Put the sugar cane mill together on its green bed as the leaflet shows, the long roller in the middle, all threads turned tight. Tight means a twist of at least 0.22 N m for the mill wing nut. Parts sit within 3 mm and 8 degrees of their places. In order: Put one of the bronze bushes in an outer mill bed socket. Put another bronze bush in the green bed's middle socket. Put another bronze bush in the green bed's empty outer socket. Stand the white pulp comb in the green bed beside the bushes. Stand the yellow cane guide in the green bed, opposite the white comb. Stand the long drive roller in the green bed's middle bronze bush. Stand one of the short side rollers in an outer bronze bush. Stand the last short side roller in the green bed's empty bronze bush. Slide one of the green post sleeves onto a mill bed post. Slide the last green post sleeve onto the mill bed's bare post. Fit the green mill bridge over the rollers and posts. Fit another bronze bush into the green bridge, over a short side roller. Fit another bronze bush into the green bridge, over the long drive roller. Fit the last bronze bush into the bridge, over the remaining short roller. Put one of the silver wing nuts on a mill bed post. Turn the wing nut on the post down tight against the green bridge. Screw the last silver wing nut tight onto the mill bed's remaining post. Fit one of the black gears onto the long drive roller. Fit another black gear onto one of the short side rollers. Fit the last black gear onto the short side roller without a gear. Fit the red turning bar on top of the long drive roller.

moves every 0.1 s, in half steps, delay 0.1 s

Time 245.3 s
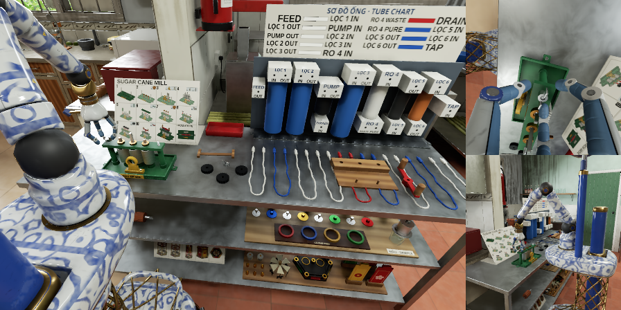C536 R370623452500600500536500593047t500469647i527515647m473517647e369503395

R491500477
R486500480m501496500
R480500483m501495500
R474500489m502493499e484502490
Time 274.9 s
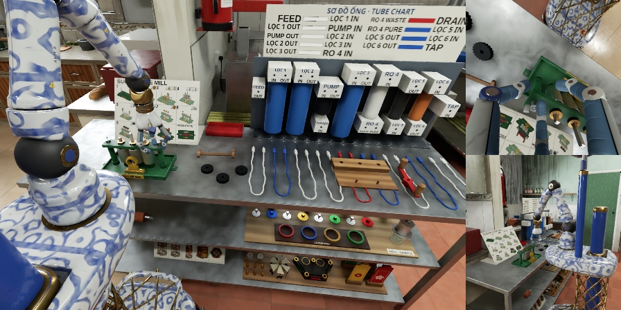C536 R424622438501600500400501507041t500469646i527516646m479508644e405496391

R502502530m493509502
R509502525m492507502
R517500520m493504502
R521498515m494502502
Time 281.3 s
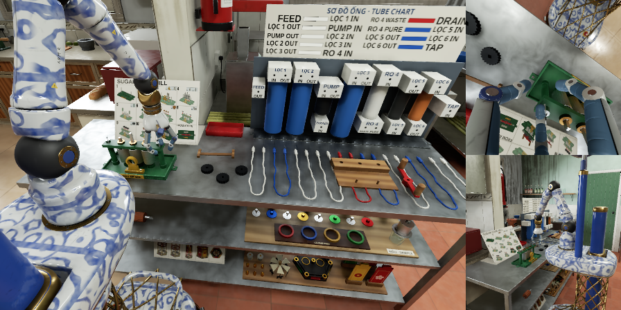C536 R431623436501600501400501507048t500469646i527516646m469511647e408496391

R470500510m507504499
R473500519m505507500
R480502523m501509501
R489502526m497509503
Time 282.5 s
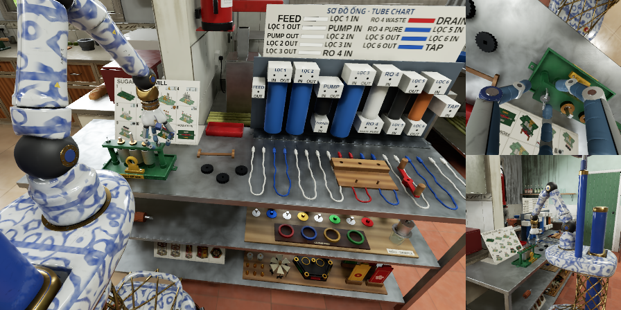C536 R427623445500600500400500506049t500469646i527516646m475524647e406499397

R483502503m496495500
R490502501m499494499
Rm502495499
hold
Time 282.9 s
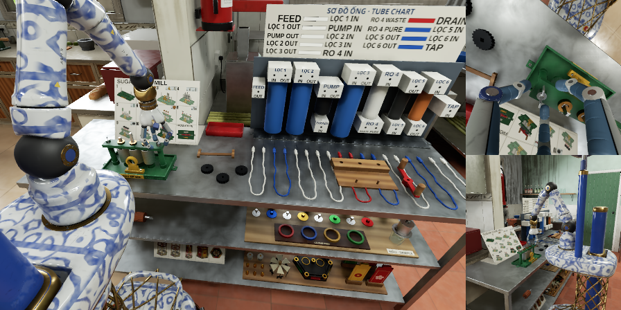C536 R425624446501600500400501507049t500469646i527516646m470519647e405499397

Rm502499500
hold
Rm501500500
R500500503500490500500t500506500i495497500m506497500
R500502506500476500500t500511500i490494500m510494500
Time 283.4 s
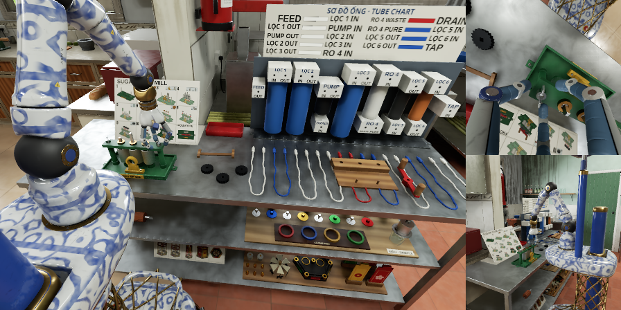C536 R425624446501600500400501506047t500469646i527516646m473516647e405499397

R500504508500466500500t500511500i490494500m511494500
R500506508500462500500t500502500i498499500m502499499
R501506507500464500500t500505498i493496497m508496496
R500504506500472500500t500509496i488493494m513493494
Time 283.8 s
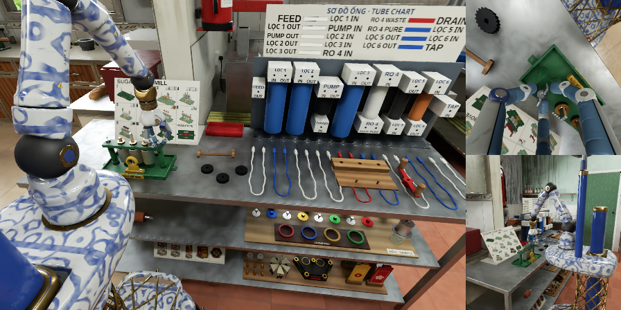C536 R425625447501600500402501480027t500478646i519511646m482511646e407499398

R499502504500482500500t500502501i498499501m502499501
Rt500500502i500499502m496501503
Rt500499501i500499500m499500501
Rt500508497i490493495m510494495
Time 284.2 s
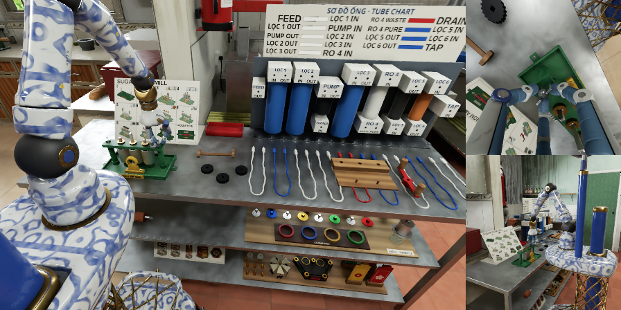C536 R424625448501600500405501469019t500482646i515509646m485509646e408500399

Rt500513493i484490490m517490490
Rt500512494i484490490m515491491
Rt500507497i489493494m508495496
hold
R501498499500512500500
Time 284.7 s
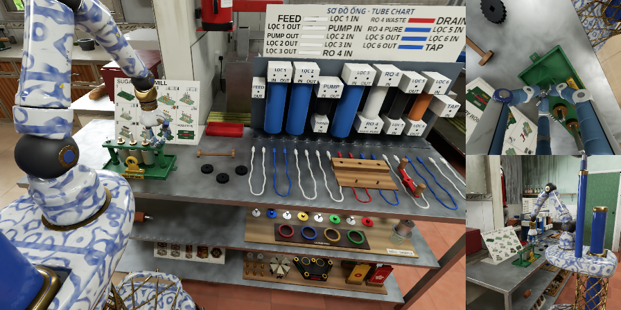C536 R424625448501600500405501470013t500485645i513508645m489507644e408500399

R503498500500530500500
R500498500500548500500i489492494m509494495
R500500500500564500500t500509496i487491493m511492494
R501500499500572500500t500507497i489493494m508494495
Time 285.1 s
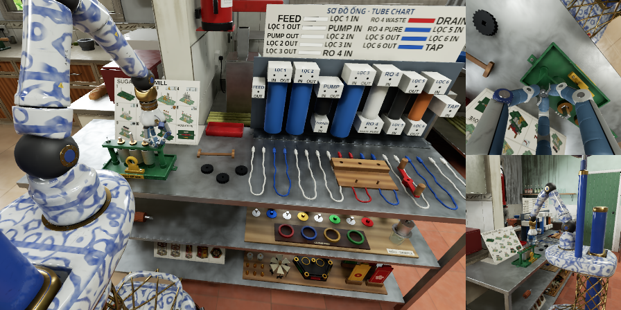C536 R424625448501600500400501496013t500485645i513508645m490507645e407500399

R501498499500572500500
R501500499501572501500t500508496i488494493m507493495e477502506
R500500500501574501500t500510495i485493492m509490494
R500500500500574500500t500508496i487495493m506490495
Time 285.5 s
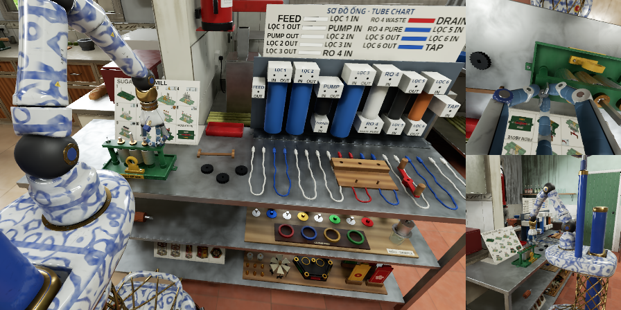C536 R425625448500600500413500549013t500485645i514506645m491509645e403500401

R500500500500572500500i488497494m505489495
R501498499501572499500m504488495
R501498499500572500500t500511494i487496493m505486494
R501500499500574500500t500512494i486495493m506483493
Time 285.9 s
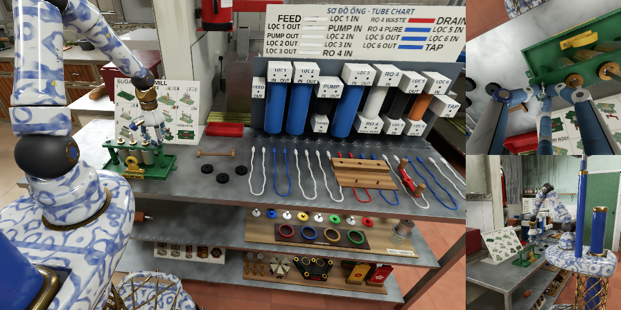C536 R424625448501600500452500588013t500484646i512506644m492511644e399501402

R501500499501574501500t500513493i485495492m507482492
R500498497501564501500m505481492
R500498497500550500500m502478493
R501498499501532499500t501514493i486498493m501476493
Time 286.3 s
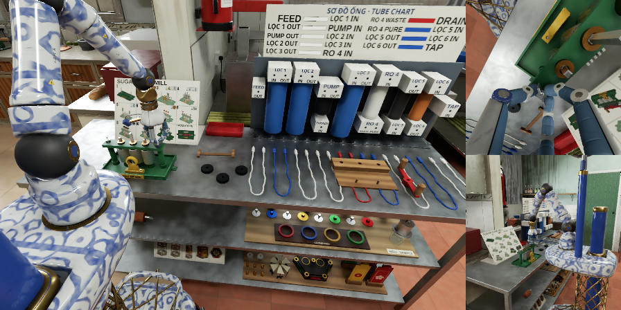C536 R424626448500600500499500600012t500484646i511504644m495514643e396502403

Rt501514493i487501494
hold
hold
R504498496500484500500t501510496i492499497m505487495
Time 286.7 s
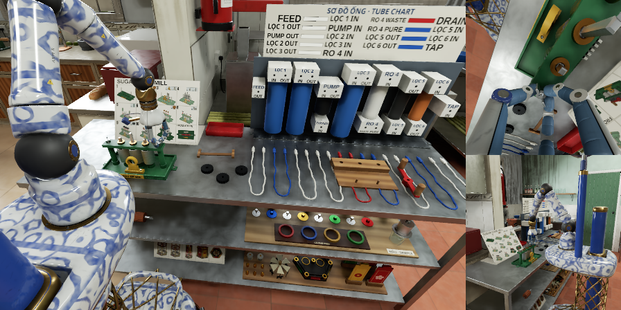C536 R424626449501600500508500600012t500483646i510503644m495514643e394502403

R504500496500464500500t500502499i498500499m500496499
R503498497500444500500t500499500i501500500m500501500
R504498499500430500500t500498500i501500499m498501500
R503500500500434500500t500497500i501499499m498501500
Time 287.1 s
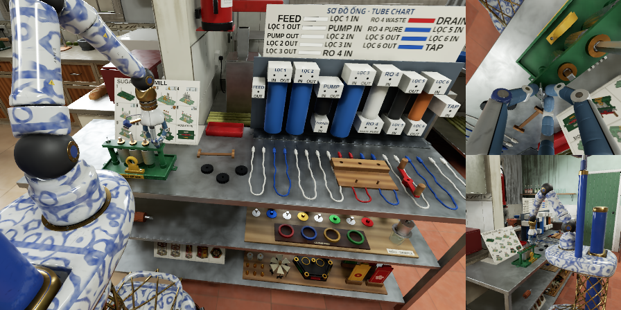C536 R424625448501600500477500597015t500482646i512506645m495514644e396501403

R501500499500452500500t500500499i499498499m499500500e507498496
R500500497500474500500t500496500i502499499m497502500
Rt500495501i507502501m490501502
R500500500500498500500i509504501m488500502
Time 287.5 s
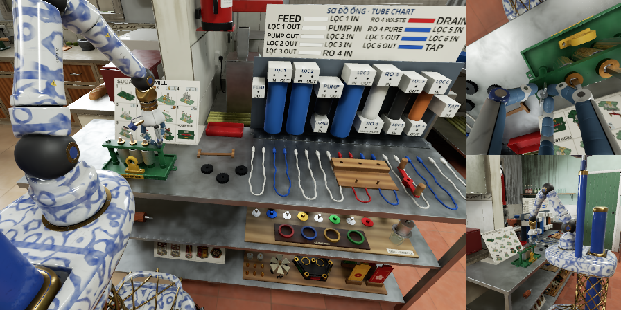C536 R425625448501600500449500586020t500479645i514507644m493515643e399501402

Ri507506502m489498503
Rt500498500i503504501m493498501
Rt500498501m496499501
R500500500t500497501i501502501
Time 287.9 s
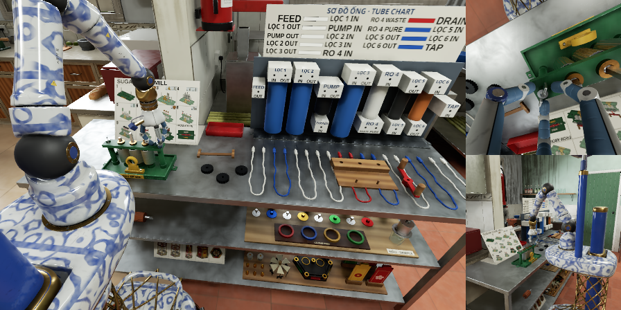C536 R425625448501600500449500586032t500476646i521511646m480513646e399501402

hold
Ri502502501
Rm499499500
R500500500i502503501
R500498500
R500492500
R500478500t500501500
R501466499
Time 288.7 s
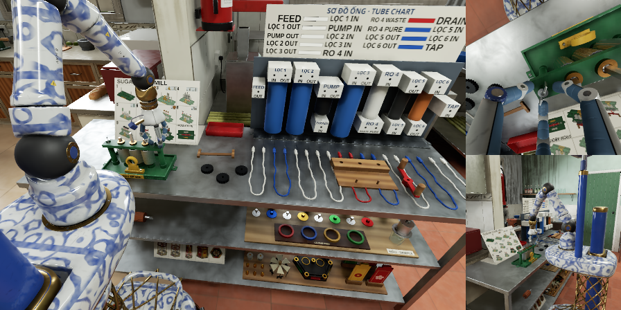C536 R425624448501600500449500586036t500474647i522514647m479512646e399501401

R510458499500502500500i500499500
R525454500500504500500t500498499i502500499m497502500
R557462497500508500500t500492499i506503499m493505500
R585474494500512500500t500487500i511506500m488507500
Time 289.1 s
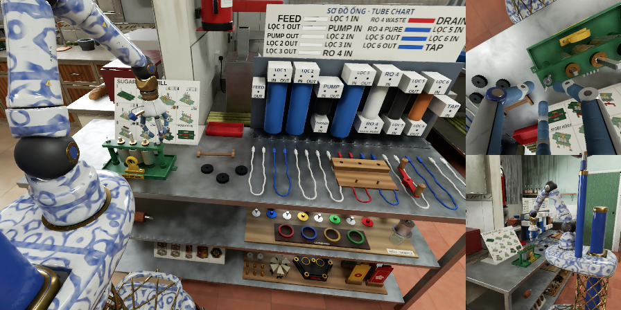C536 R429615448501600501451500587037t500474646i523514647m477513646e399498395

R606488492500518500500t500487500i511506500m488507500
R619500491500522500500
R619522494500522500500t500496500m496502500
R609548492499524499500
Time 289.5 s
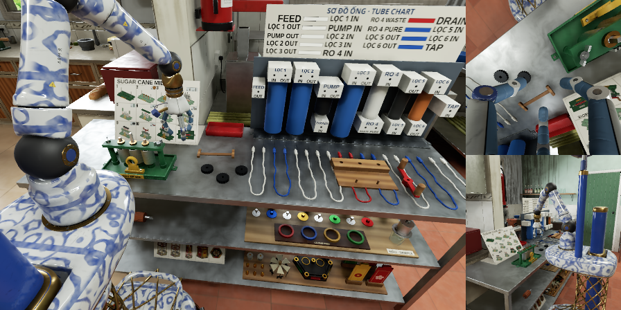C536 R452613447500600501463499593064t500460646i534520646m465520647e407500398

R588578494500524497500e551554562
R562598497501522499500e550560561
R537602497501518499500e545558551
R520596497501514499500
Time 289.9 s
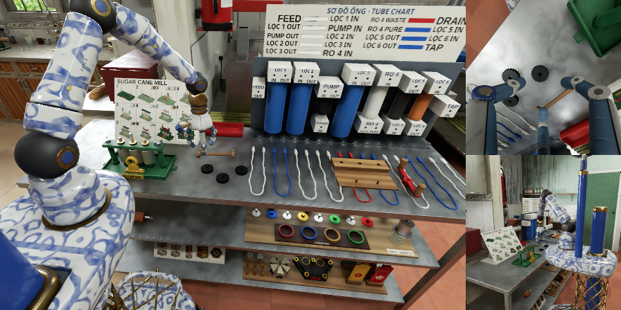C536 R469631446500600500480500598066t500459646i535520646m465520647e419511411

R508576500501510499500
R501554501
R497532500
R499516499501500499500
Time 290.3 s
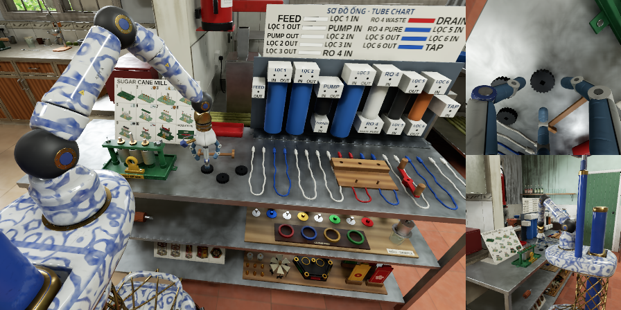C536 R471646446500600500486500599066t500459646i535520646m465520647e426521418

hold
hold
hold
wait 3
R500504500
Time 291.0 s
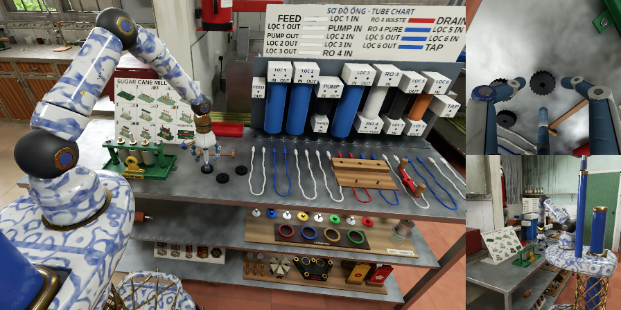C536 R471647446500600500486500599066t500459646i535520646m465520647e427522419

R499512499500502500500
R500524497
R500534497500502500500
R501528499
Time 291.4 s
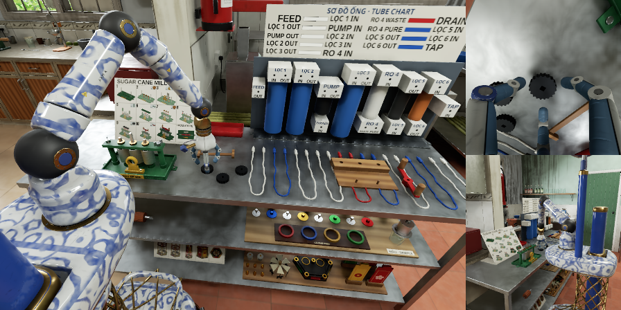C536 R471651445500600500487500599066t500459646i535520646m465520647e428523419

R500516500
hold
hold
Rt500503500i498499500m502499500
Rt500505500i496498500m504498500
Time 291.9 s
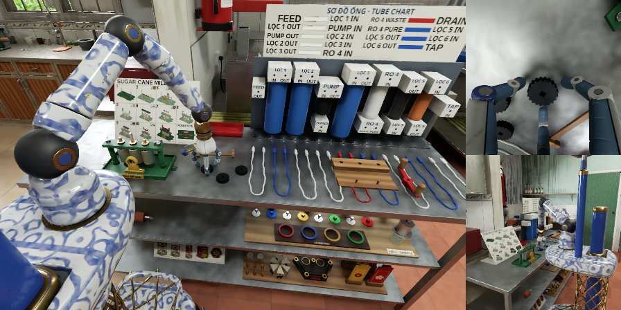C536 R471654445500600500487500599066t500459646i535520646m465520647e429526421

hold
Rt500505500i496498500m504498500
Rt500505500i496498500m504498500
Rt500505500i496498500m504497500
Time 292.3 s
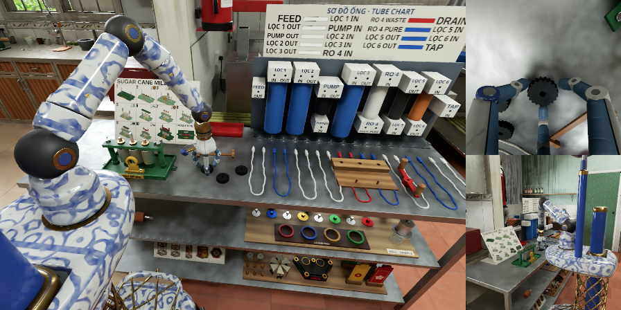C536 R471654445500600500487500599055t500465647i531518646m469518647e429526421

Rt500505500i496498500m504497500
Rt500501500i496498500m504498500
R500500500t500499500i496498500m504498500
Rt500501500i500499500m501500500
Rt500506498i494496498m507496498
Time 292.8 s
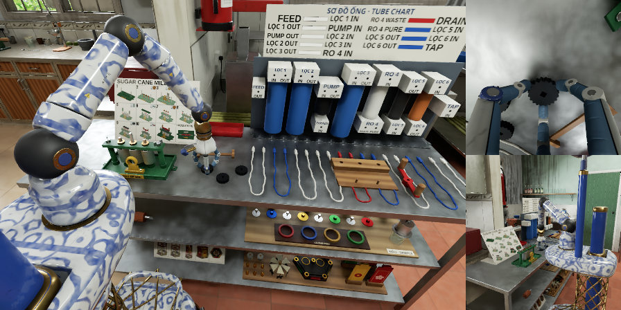C536 R471654445500600500487500599046t500469647i527515647m473515647e429526421

Rt500512496i488493495m513493495
Rt500514495i483490493m517490493
R500490500
R500480500
R500476500
R500476500m516491493
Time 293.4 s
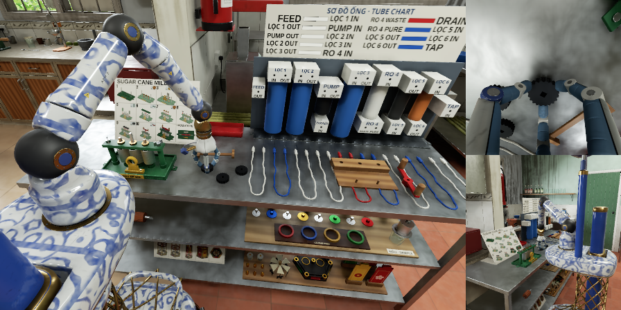C536 R471652445500600501487500599043t500471646i526515646m474515646e429525420

R500484500i484491494
hold
hold
R500494500
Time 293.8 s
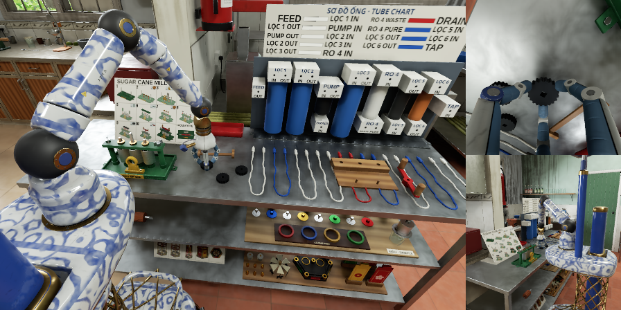C536 R471649445500600500487500599043t500471646i526515646m474515646e428523419

R500486500
R499470499500502500500
R497450500
R492424500500504500500e462460479
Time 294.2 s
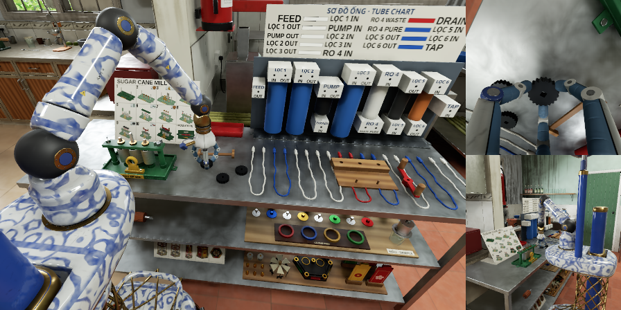C536 R471646445500600500488500599043t500471646i525515646m474515646e426521418

R484402501500506500500
R469390503499506501500
R453386504499508501500
R432396506499510499500
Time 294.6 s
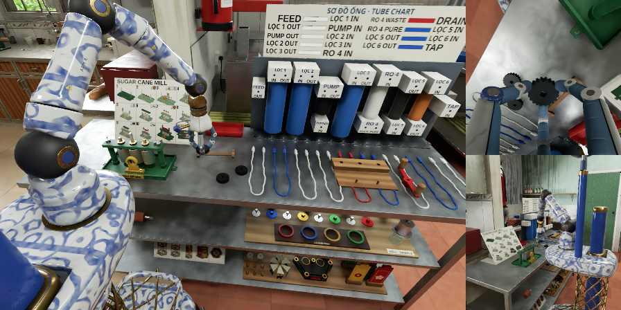C536 R467626446500600501491499600043t500471646i525515646m474515646e417510411

R414412507499510499500
R398436509499510501500
R388458510499510501500
R378478512499510501500
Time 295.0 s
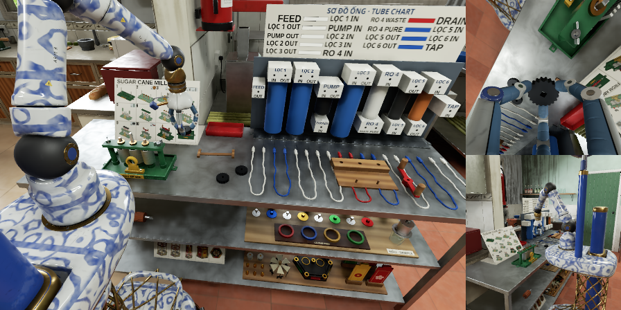C536 R449607447501600501499499600043t500471646i525515646m474515646e403499397

R373490512499508501500
R373498512499508501500
R376500512500508503500
R383502510501506501500
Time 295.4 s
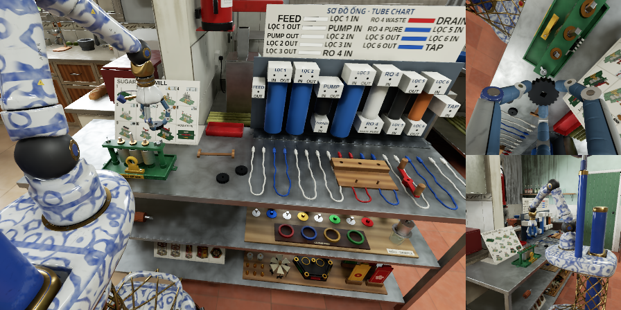C536 R423605449501600500505500600043t500471646i525515646m474515646e394495389

R395506509501506501500
R424516506e469506506
R453524504499502501500e475508514
R479520502
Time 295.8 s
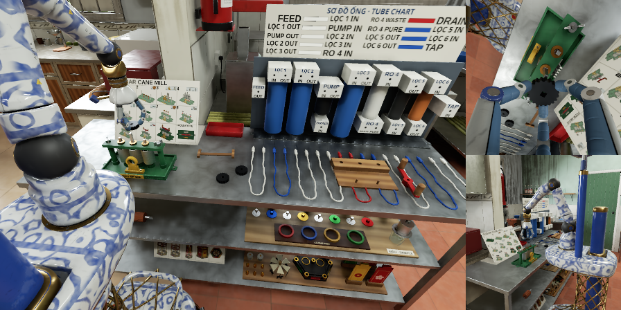C536 R401607450501600500510500600043t500471646i525515646m474515646e388495387

R494510500
R500502500
hold
hold
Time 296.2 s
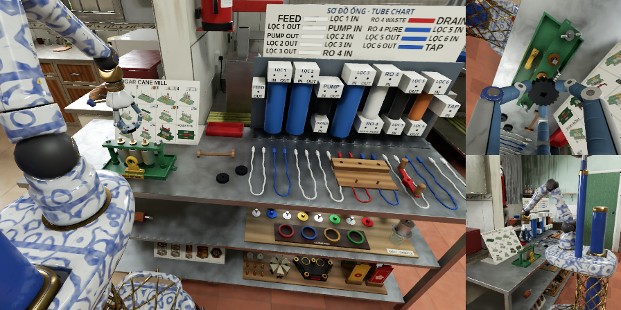C536 R398610451501600500510500599043t500471646i525515646m474515646e386496389

Ri484492493m516492493
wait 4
R501502499
R503506497
R504510496
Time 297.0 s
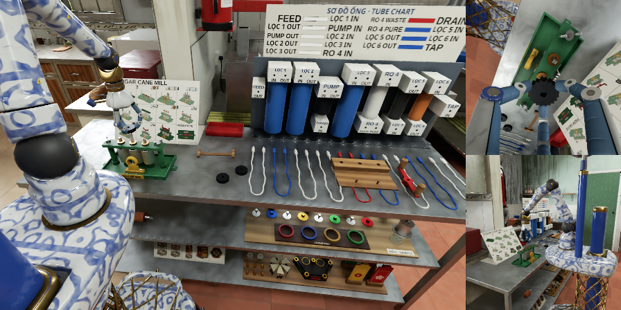C536 R398610451501600500510500599043t500471646i525515646m474515646e386496389

R503512497
R501510499
R501508499
R501508499
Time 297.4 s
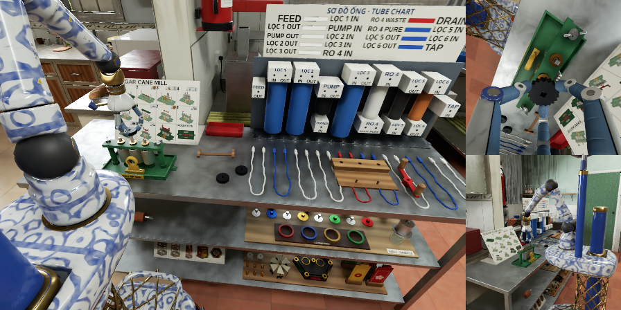C536 R399613450501600500510500599043t500471646i525515646m474515646e386496390

R500510500
R500520500501502501500
R501530499
R501532499499500501500
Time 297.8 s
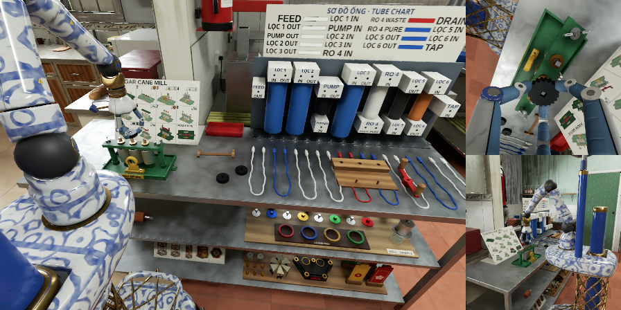C536 R399616450500600500511500599043t500471646i525515646m474515646e385497392

R501528501
R501520501
R500512500501500501500
hold
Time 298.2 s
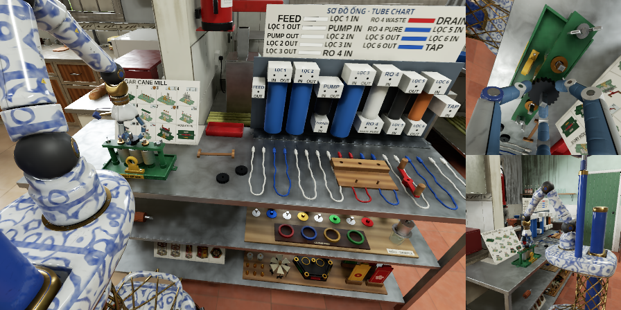C536 R399622450500600499511501599043t500471646i526515646m475515646e385500397

hold
R500500500t500509497i487494495m512494496
Rt500503499i496498499m504498499
Rt500499500i501500500m499500500
Rt500499500i501500500m499500500
Rt500498500i501501500m499501500
Rt500498500i502501500m498501500
Rt500496500i503502500m497502500
Ri503502500
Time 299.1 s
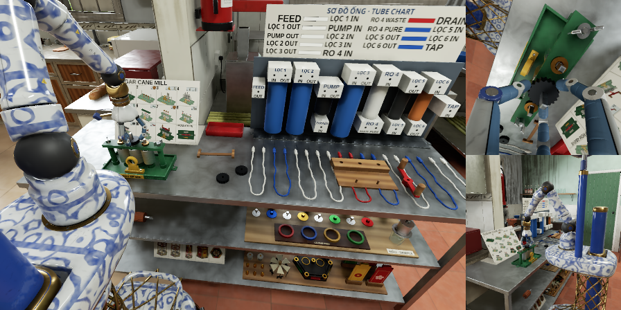C536 R399623450499600500511500599049t500468646i528516646m472516646e385500398

Rm498501500
Rt500498500m498501500
hold
Ri501500500
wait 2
R501496499
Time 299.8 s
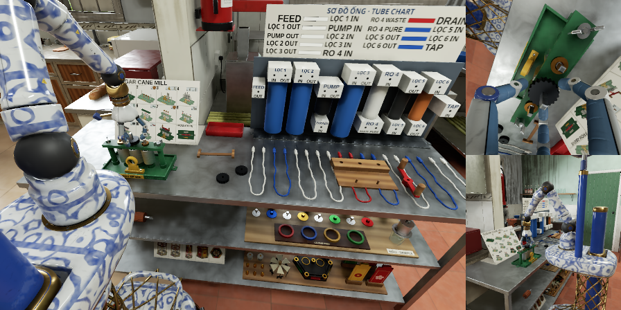C536 R399623450499600500511500599057t500464646i531518647m469518647e385500398

R501490499
R500478500
R499464501
R500454500
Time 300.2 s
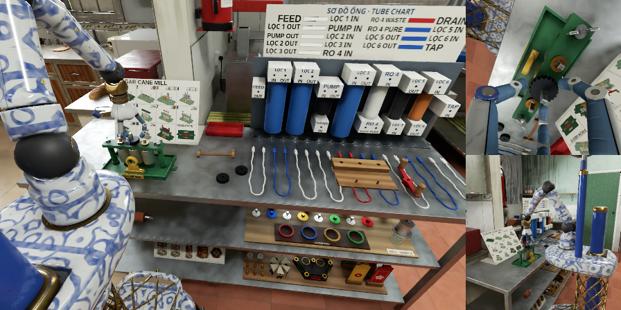C536 R399619450499600500511500599057t500464646i531518647m469518647e385499396

R504448499
R520450494500504500500
R541456490499510499500t500497500i503502500m497502500
R572468484499516499500t500495500i504503500m496502500
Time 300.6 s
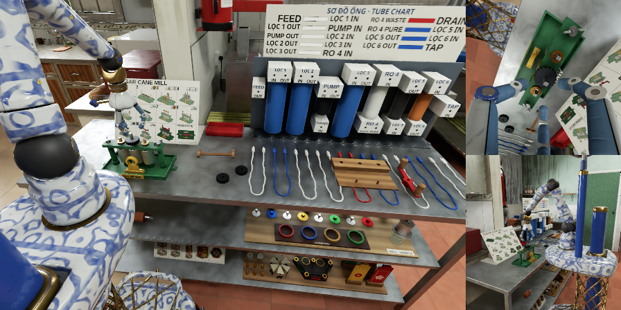C536 R402609449499600501513500599057t500463646i532518647m468518647e388495388

R597480478500520500500
R614492475500526500500
R623498473499532499500e520506517
R621500471499536499500
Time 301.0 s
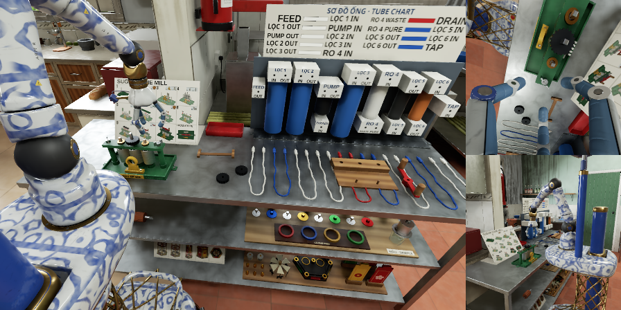C536 R424605445499600501530500595066t500459646i535521647m465520646e394493386

R621500471499538499500
R624502471499538499500
R623508473500538497500
R619518474500540497500
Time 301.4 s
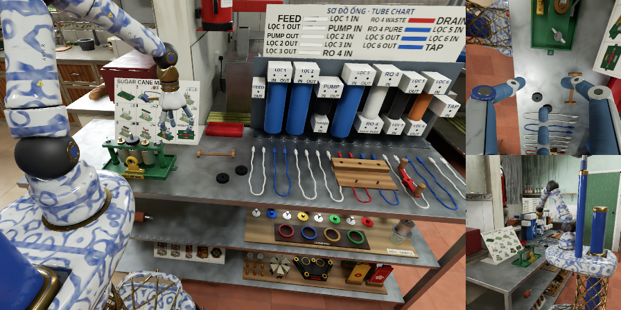C536 R451605439499600500556501583066t500459646i535521647m465520646e400496393

R614532473500540497500
R609552475500538497500
R600568478500536497500e563556562
R583588481501534496500e565564559
